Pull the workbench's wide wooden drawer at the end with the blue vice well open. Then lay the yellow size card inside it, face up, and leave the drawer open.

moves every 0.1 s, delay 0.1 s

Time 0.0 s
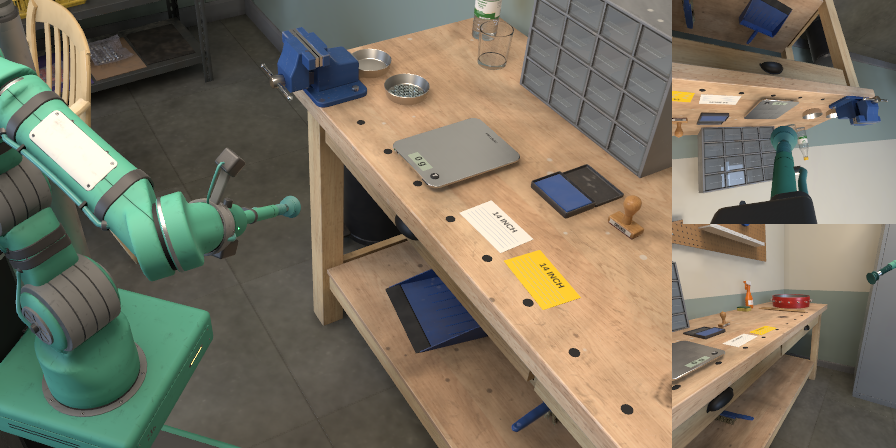C542 R484690469541551576412499548040e380631469

hold
R503502500497499499500
R507507501493497497500
R511511502490495496500
R514514502487494495500
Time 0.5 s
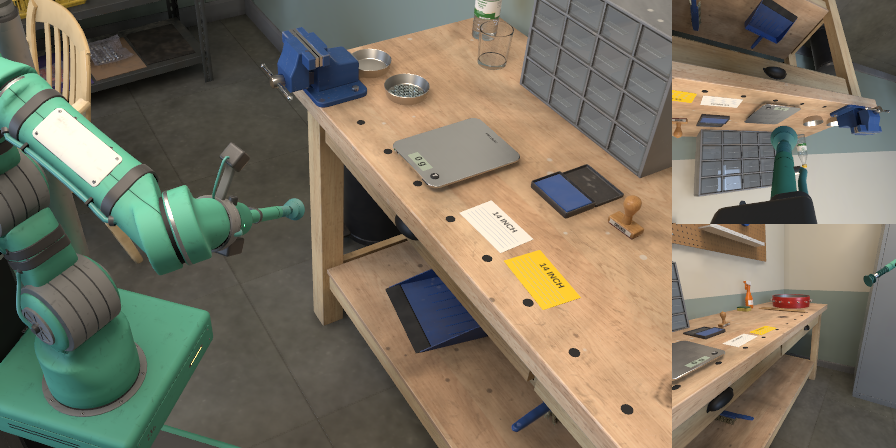C542 R486692470540555574411504545040e379631469

R515515502485494494500
R516515502485494493500
R517515501485494493500
R517515501484494493500
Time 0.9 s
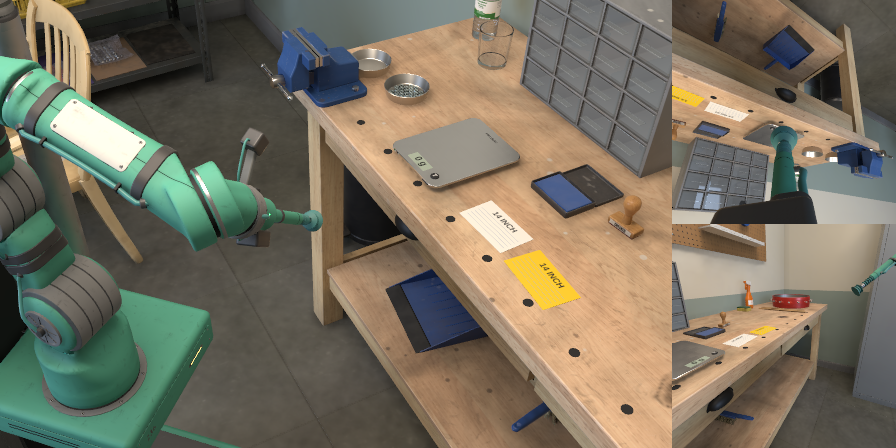C542 R493699471538567564408521533040e379630464

R517516502484493493500
R517516502484493493500
R517516502485493494500
R516516502485493494500
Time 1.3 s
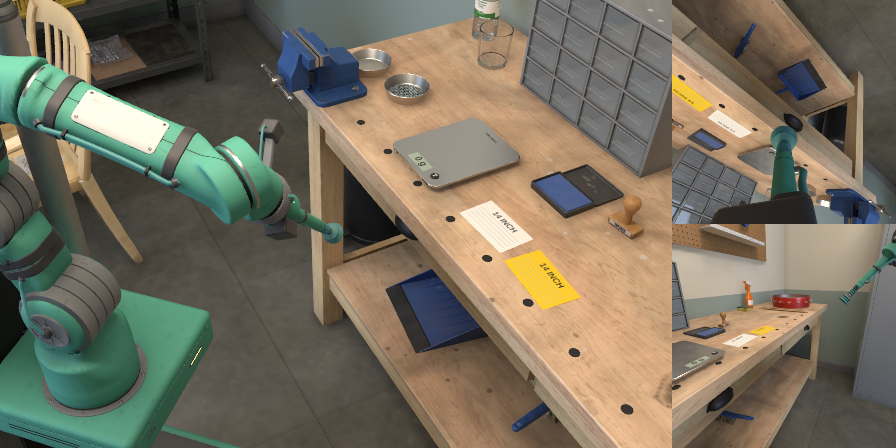C542 R501706472539577551408537516040e380630460

R516517501485493493500
R516516501485493493500
R517517501485493493500
R517517501485492493500
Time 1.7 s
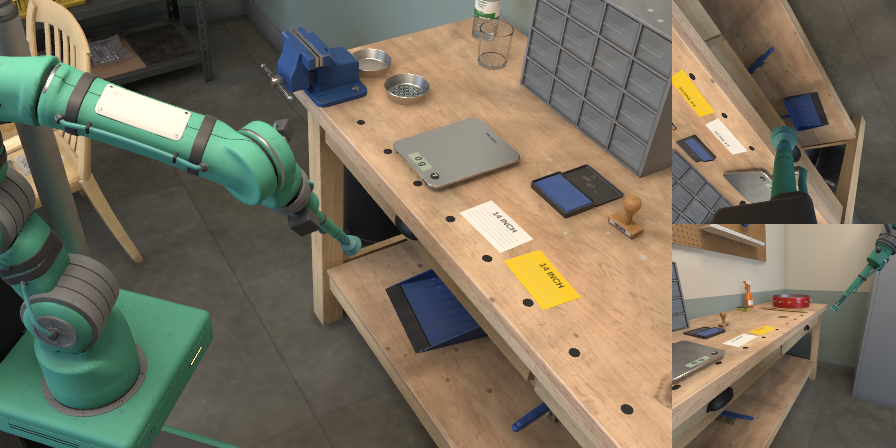C542 R508714473542583537411546496040e382630456

R517517501485492492500
R518517502486492492500
R519518502486491491500
R520519502487491491500
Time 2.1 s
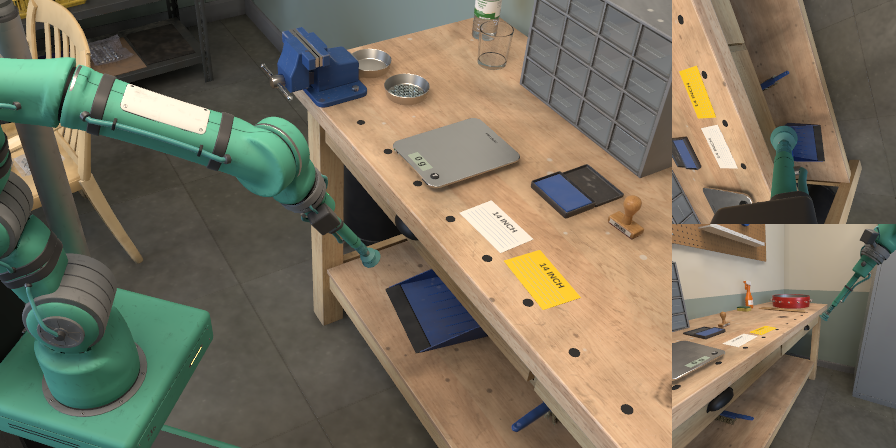C542 R516722473547585523419552473040e387629454

R520519503488491490500
R520520503488491490500
R519520503488491489500
R519521503489491489500
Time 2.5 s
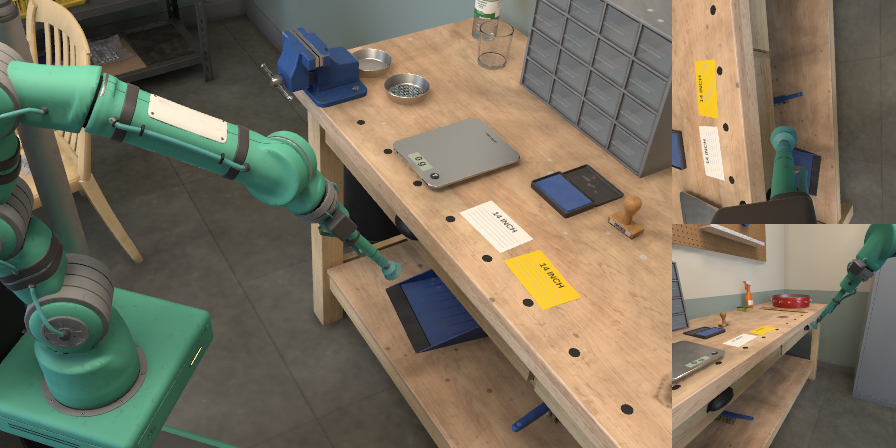C542 R525731475557581515432556452040e393630453

R519521504490491488500
R519522504490490488500
R517522504490489488500
R516522503491489488500
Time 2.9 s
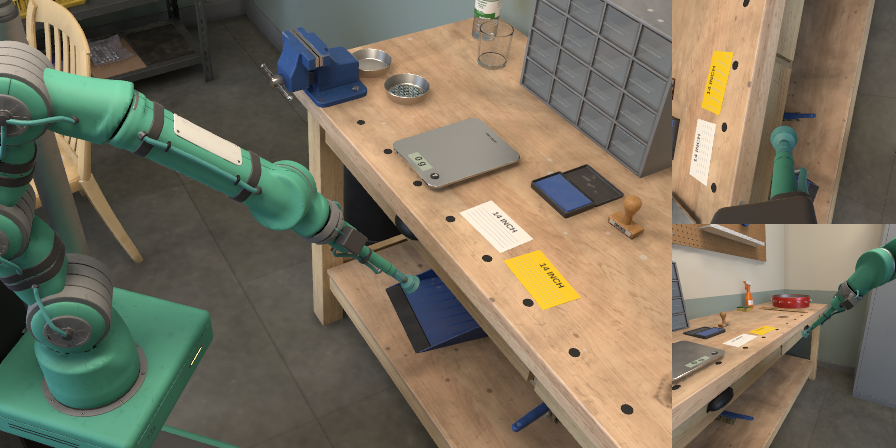C542 R533741477568573512451557434040e401631454

R515522504491490487500
R515522504492489487500
R514521503492489487500e530511504
R513521504492489488500e533511504
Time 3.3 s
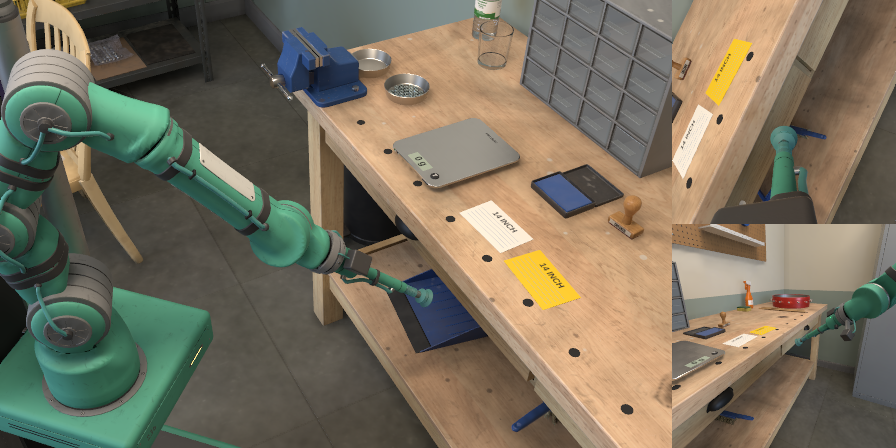C542 R540751479578561515473554420040e412635456

R512520503492489488500e533514503
R511518504492489487500
R509517504492488487500
R509516504492488487500
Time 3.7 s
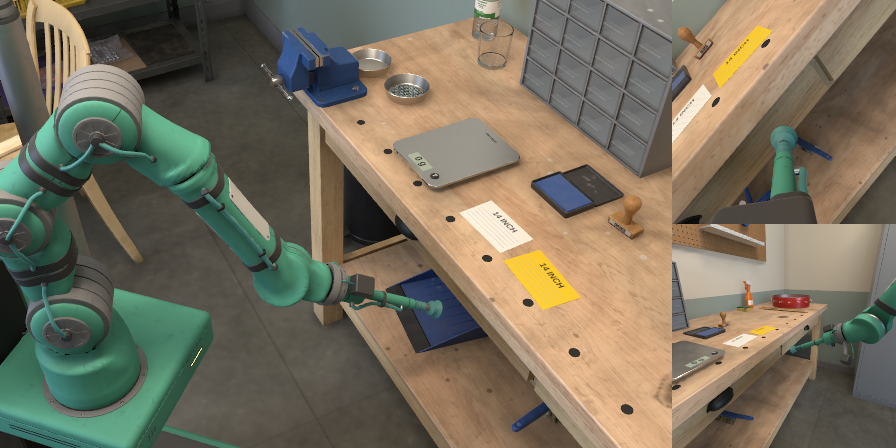C542 R545760481585548522497546411040e426641458

R508515505493489487500
R506514505493489488500
R506512505493488488500
R506511505493488487500
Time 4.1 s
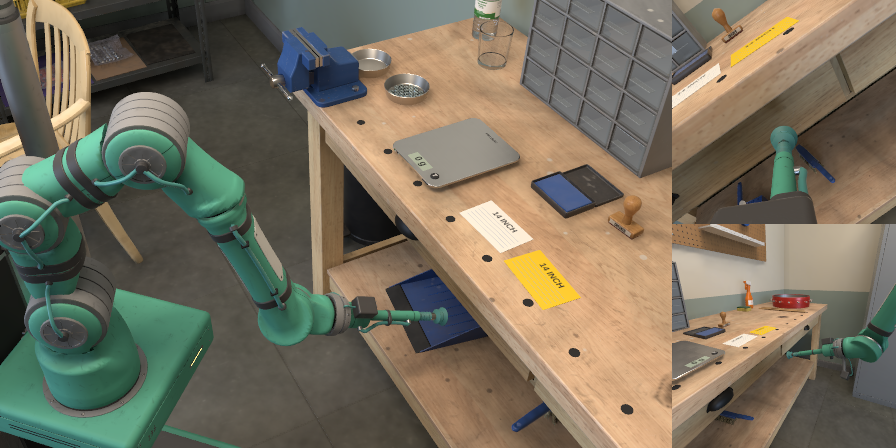C542 R548767483588536532520534408040e439651456

R506510505493488487500
R506508506494488487500
R508507506494488487500
R509507506494489487500
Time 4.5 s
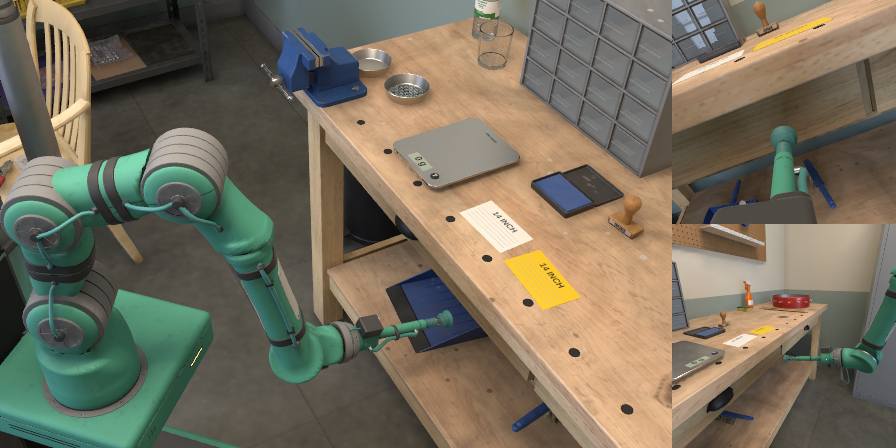C542 R551772486586523545542518411040e451662453

R509505506495490488500
R508504506495491489500
R508502505496493491500
R507501504497495493500
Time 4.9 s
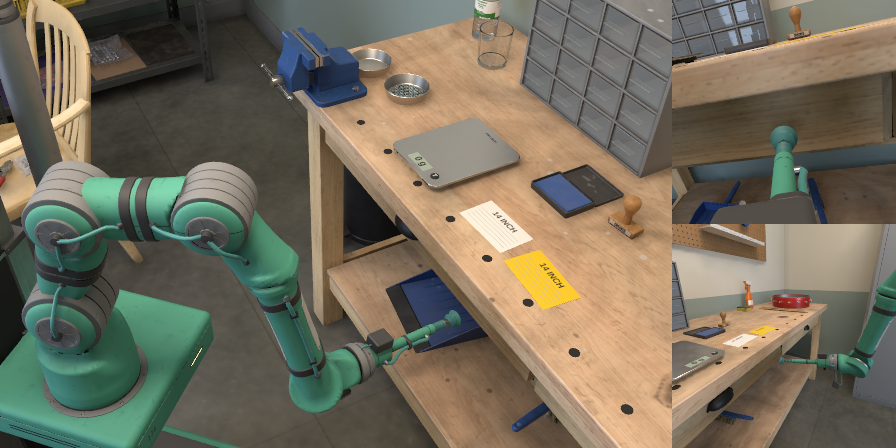C542 R556774488582512556557502418040e460673448

R504500503498497495500
hold
R500499499
hold
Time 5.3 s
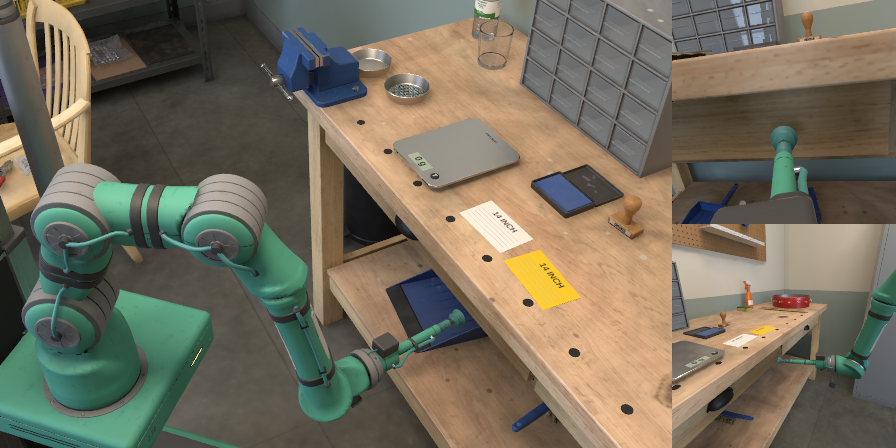C542 R557775489580509559560497420040e463677447

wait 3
R499498500
hold
hold
R501499500
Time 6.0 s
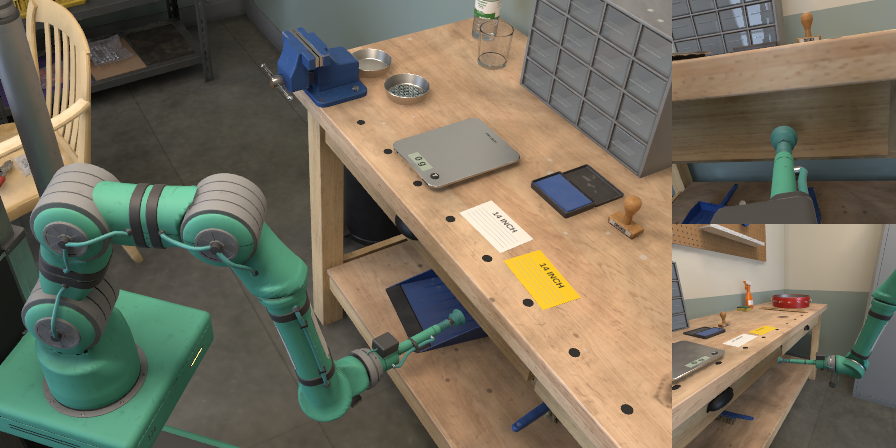C542 R557775489580509559560497420040e463677447

R506499503
R512500506
R518501509
R520501510
